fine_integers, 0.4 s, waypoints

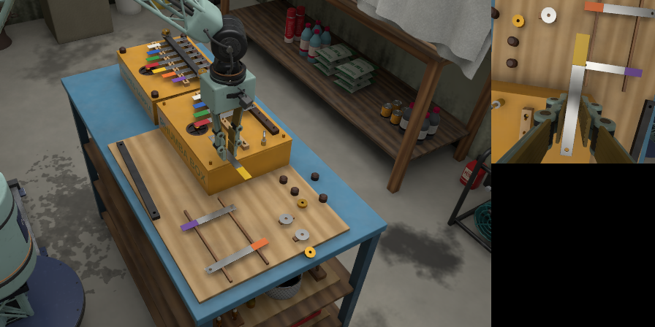R 706 -332 183, -1 -1 -100, -100 -1 1, 20. Base. Camera 206 -1215 1072, 39 62 -68, 86 -51 3
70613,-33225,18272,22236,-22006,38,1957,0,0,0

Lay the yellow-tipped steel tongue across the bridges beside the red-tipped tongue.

75153,-27503,19084,14850,-27716,-8,1293,-5,18,0
